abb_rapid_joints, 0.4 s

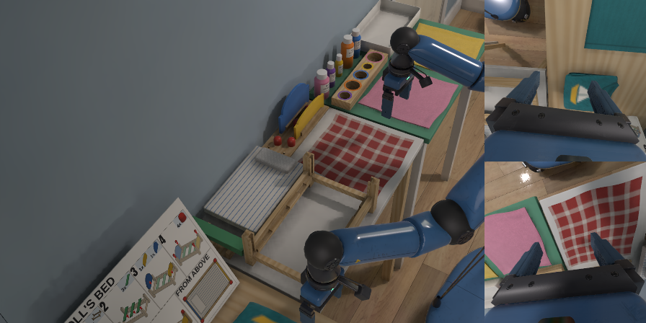R joints -24 25 89 0 -114 24, 528 -20 155, 0 0 -100, 0 100 0, 94. L joints 62 29 83 0 -112 -62, 322 666 154, 0 0 -100, 0 100 0, 94. Torso joints 708. Base. Camera -33 1210 1312, 49 -49 -72, -77 -64 -9
T_ROB_R: MoveAbsJ [-23.6,25.1,89.3,0.0,-114.3,23.6], vmax, fine, tool0;
T_ROB_R: g_MoveTo 94.0;
T_ROB_L: MoveAbsJ [61.5,28.5,83.5,0.0,-112.0,-61.5], vmax, fine, tool0;
T_ROB_L: g_MoveTo 94.0;
Set_torso [707.8];
Set_base [0.0,0.0,0.0];

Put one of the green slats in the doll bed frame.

T_ROB_R: MoveAbsJ [-23.6,25.1,89.2,0.0,-114.3,23.6], vmax, fine, tool0;
T_ROB_L: MoveAbsJ [61.5,28.5,83.4,0.0,-111.9,-61.5], vmax, fine, tool0;
Set_base [50.1,12.1,0.3];
